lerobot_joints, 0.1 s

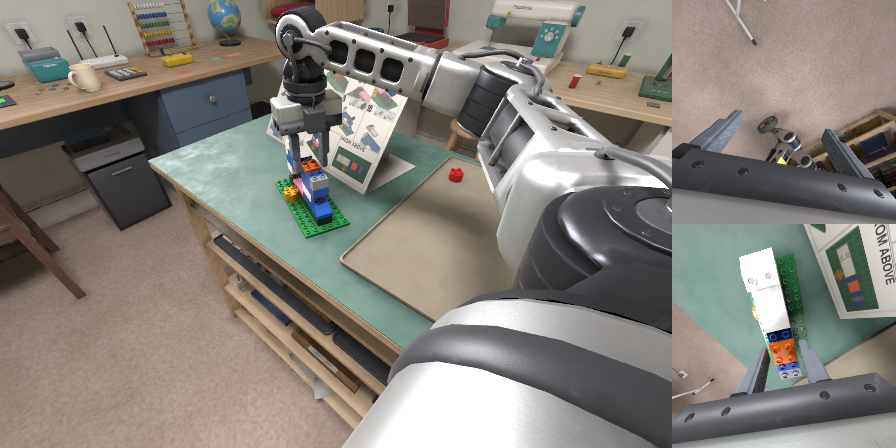R joints 84 63 -73 85 -94 101 44, 473 -392 114, 0 0 -100, -38 -92 0, 42. L joints 96 99 -84 113 -87 100 -120, 301 471 123, 0 0 -100, 72 -69 0, 110. Torso joints 325. Base. Head -47 42. Camera 97 -61 405, 51 -54 -67, -73 -68 0
{"right_j1.pos": 84.0, "right_j2.pos": 62.8, "right_j3.pos": -73.2, "right_j4.pos": 85.2, "right_j5.pos": -93.8, "right_j6.pos": 101.2, "right_j7.pos": 44.0, "right_grip.pos": 38, "left_j1.pos": 95.6, "left_j2.pos": 99.5, "left_j3.pos": -84.4, "left_j4.pos": 113.0, "left_j5.pos": -86.5, "left_j6.pos": 100.4, "left_j7.pos": -120.0, "left_grip.pos": 100, "t1.pos": 325.0, "forward.pos": 0.0, "left.pos": 0.0, "turn_left.pos": 0.0, "pan.pos": -47.0, "tilt.pos": 42.1}

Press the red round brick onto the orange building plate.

{"right_j1.pos": 84.2, "right_j2.pos": 62.7, "right_j3.pos": -73.1, "right_j4.pos": 85.1, "right_j5.pos": -93.6, "right_j6.pos": 101.5, "right_j7.pos": 44.0, "right_grip.pos": 42, "left_j1.pos": 95.6, "left_j2.pos": 99.5, "left_j3.pos": -84.5, "left_j4.pos": 113.0, "left_j5.pos": -86.6, "left_j6.pos": 100.4, "left_j7.pos": -120.0, "left_grip.pos": 100, "t1.pos": 325.3, "forward.pos": 0.0, "left.pos": 0.0, "turn_left.pos": 0.0, "pan.pos": -46.9, "tilt.pos": 42.0}
